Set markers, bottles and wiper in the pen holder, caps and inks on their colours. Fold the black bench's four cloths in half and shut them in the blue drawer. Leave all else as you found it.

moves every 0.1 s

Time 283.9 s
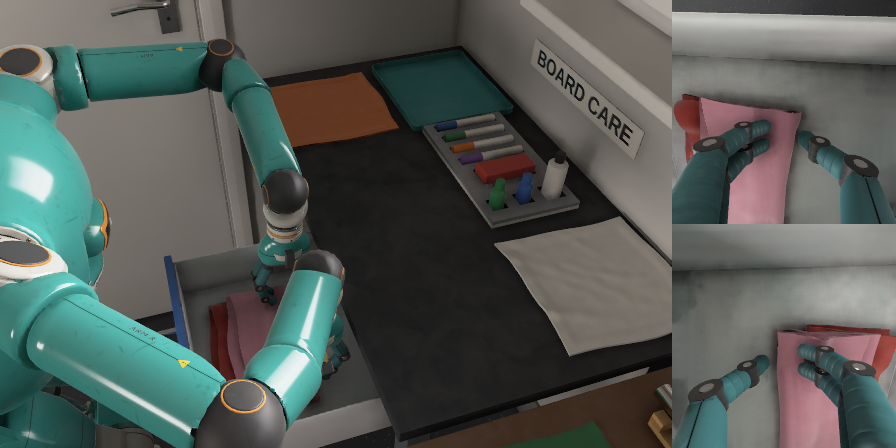C543 R491724401494600498405494469030t500475646i512523647m488523647e476646333 L476724448494600499595506531031t500524646i512477647m488477647e447647513

hold
hold
hold
R500494500500500499500 L500493500500500499500m500500499
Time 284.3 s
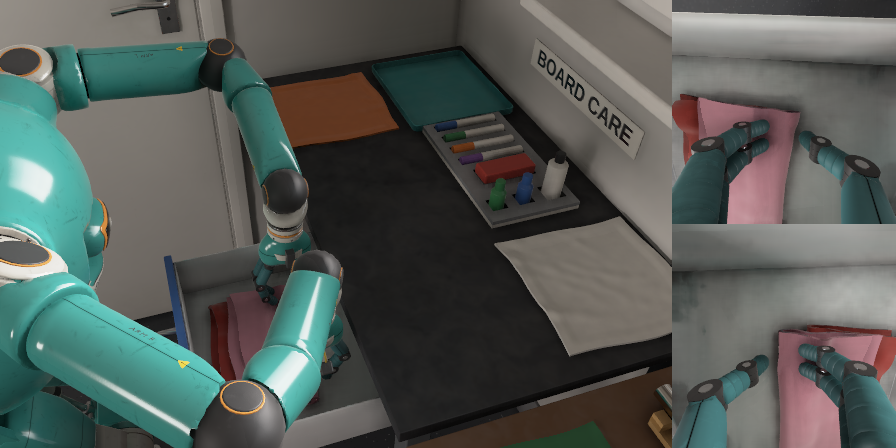C543 R491724401495600498405494469032t500475646i512524647m488524647e476646333 L476724448495600499595505531032t500525646i512476647m488476647e447647513

R500486500501500497500e498489496 L499486500501500497500
R499480499501500496500e497485495 L499480500501500496500
R498477499501500497500t500499500i500501500m500501500 L498477499501500497500t500501500i500499500m500499500
R499475499 L498475499
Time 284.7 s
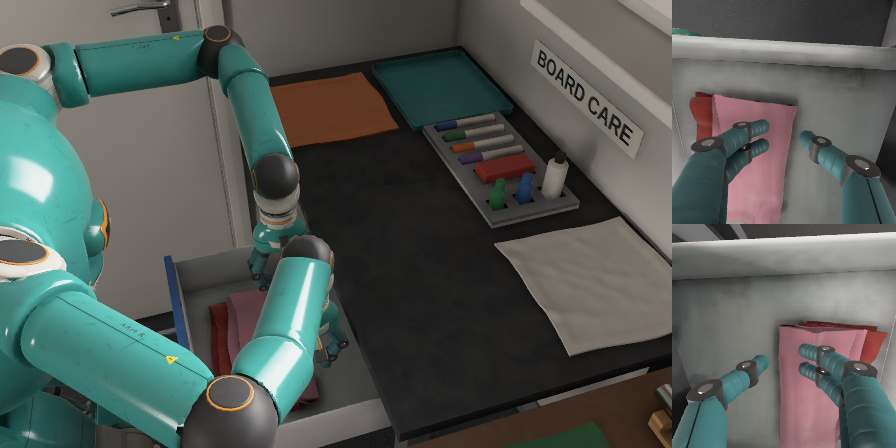C543 R491715401500600500405500469032t500475646i512524647m488524647e475640331 L476715448500600500595500531033t500526646i512476647m488476646e447641515

R499474499i500502500m500502500 L498474499m500498501
R498474500t500499500i500501500 L499474499i500499500
R498475499t500499500i500501500 L498475500t500501500i500499500m500498500
R498475499t500499500i500501500 L498475499500500500500
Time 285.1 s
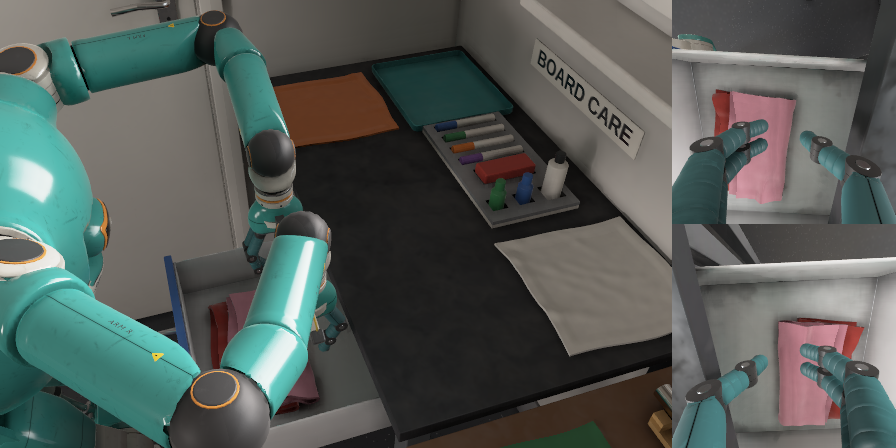C543 R490703401499600500405500470035t500473646i512525647m488526647e473635329 L475703447500600500595500531035t500526646i512475647m488474647e447635516

R498475499t500498500i500502500m500501500 L498474499t500502500i500498500
R499475499499500500500 L498474499m500499500
R499476500m500502500 L498476500m500499500
R499477500 L499478500
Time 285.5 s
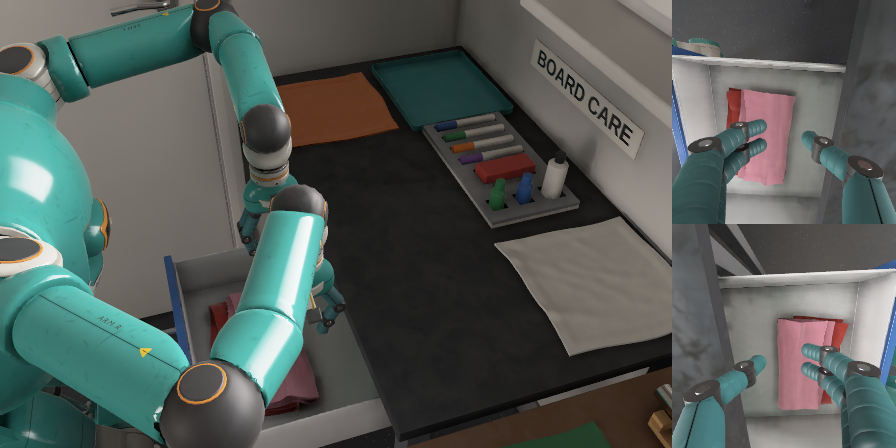C543 R489692400500600500405499470038t500472646i512527647m488527647e473631328 L474692447500600500595500531038t500528646i512473647m488473647e446629516

R499480499t500499500i500501500 L499480499t500501500i500499500m500499500
R499485499 L499484499m500499500
R499489500 L499489500e499490498
R500494500 L500494501
